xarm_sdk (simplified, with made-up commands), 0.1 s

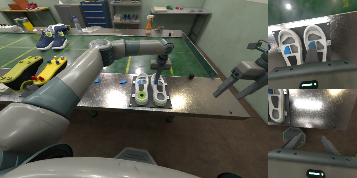R 440 -393 207, 0 0 -100, 0 -100 0, 88. L 654 -95 61, 0 0 -100, 6 -100 0, 0. Base. Head 8 49. Camera 132 8 548, 64 9 -76, 14 -99 0
right.set_servo_cartesian([440.4, -393.4, 206.7, 180.0, 0.0, 0.0])
right.set_gripper_position(584)
left.set_servo_cartesian([654.1, -94.8, 60.6, 180.0, -0.1, 3.6])
left.set_gripper_position(0)
base.move(0.0, 0.0, 0.0)
head.move(8.0, 49.4)

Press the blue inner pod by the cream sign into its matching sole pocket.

right.set_servo_cartesian([440.3, -393.2, 206.7, 179.9, 0.0, 0.0])
left.set_servo_cartesian([654.0, -94.4, 48.0, 179.9, -0.2, 3.6])
base.move(0.0, -0.2, 0.0)
head.move(7.9, 49.4)
